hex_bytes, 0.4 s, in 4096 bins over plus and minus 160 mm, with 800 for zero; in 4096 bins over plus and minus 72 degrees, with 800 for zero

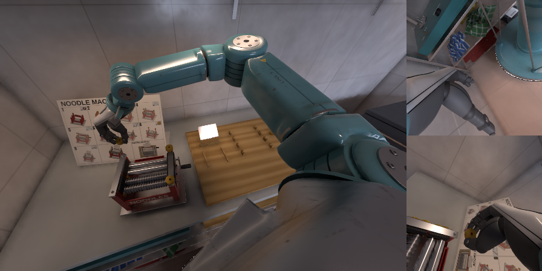R -283 331 316, 0 100 0, -98 0 19, 20, tips 15 28 124, 24 63 125, 6 62 125. L -222 747 -339, 5 89 -46, 42 -44 -79, 96, tips 15 12 123, 21 -106 124, 4 -106 125. Base. Head -41 45. Camera 1357, 0 70 71, 100 0 0

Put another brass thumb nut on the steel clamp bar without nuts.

8D18559948017F875CF20800800800800800800800800800800800800800800800000800800800800800800800800800800800800800800
